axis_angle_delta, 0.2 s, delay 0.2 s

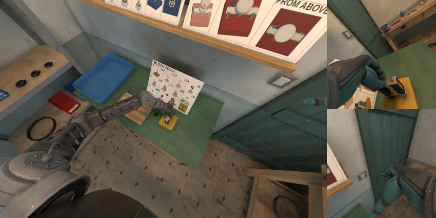R 539 -258 612, 49 29 -82, 50 -87 0, 96, tips 15 -12 123, 21 106 124, 4 106 125, -13 107 122. L 488 154 143, 8 -16 -98, -39 90 -17, 6, tips 15 -39 124, 23 -58 125, 6 -60 125, -10 -42 57. Base. Head 31 64. Camera 213 32 845, 38 22 -90, 51 -86 0

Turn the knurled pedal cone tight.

right position: 0.0 0.0 0.0
left position: 0.2 -0.1 0.1; rotation: -0.07 -0.04 -1.00 6.8; gripper: 0.0; thumb: 0.1 -1.7 -0.7; index: -0.2 0.8 -0.3; middle: 0.0 1.0 -0.4; ring: 0.0 0.0 0.0
base: 0.0 0.0 0.0
